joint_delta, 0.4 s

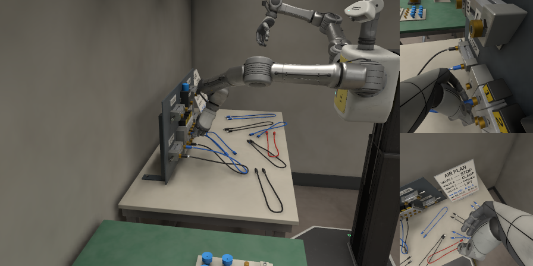R joints 85 111 -73 84 -54 91 -127, 463 -498 505, -13 74 -66, 60 -47 -64, 24, tips 15 30 134, 25 71 135, 6 70 135, -11 71 131. L joints 92 24 -102 60 -102 67 -12, 768 31 135, 50 -36 -79, 1 -91 42, 0, tips 18 -40 122, 19 -63 123, 7 -49 67, -11 -47 60. Torso joints 743. Base. Camera 471 1555 759, 16 -91 -37, -99 -17 0

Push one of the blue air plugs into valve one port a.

R500501500501500500500501t500499499i500500500m500501500r500500500 L503507499515498501508502t500502500i500499500m500500500r500500499 B500500500
